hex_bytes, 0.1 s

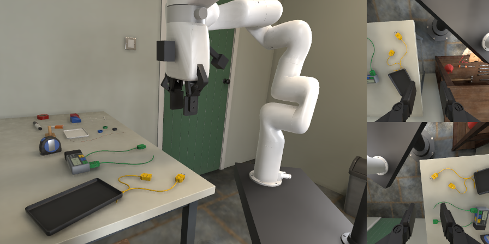R 6 111 710, 12 99 0, -85 10 -52, 46. L 5 79 470, 2 100 4, 54 3 -84, 46. Camera 382, 1 26 97, 100 -6 0

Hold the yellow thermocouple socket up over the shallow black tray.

7EF8A787383B81A9FA7AE84A7C285E8188465BB7BC
